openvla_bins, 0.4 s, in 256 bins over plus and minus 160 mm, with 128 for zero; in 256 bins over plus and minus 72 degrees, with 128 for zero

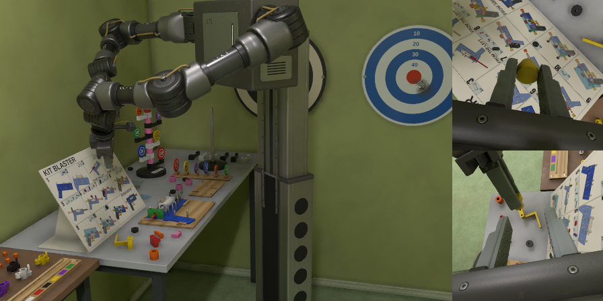R -415 -56 1736, 10 84 -54, -99 15 5, 39. L -377 34 1677, -4 67 74, 11 74 -67, 25. Base. Camera 716, -3 -97 -25

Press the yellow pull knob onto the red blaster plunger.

149 165 115 113 117 137 90 128 128 128 128 128 128 39 128 128 128
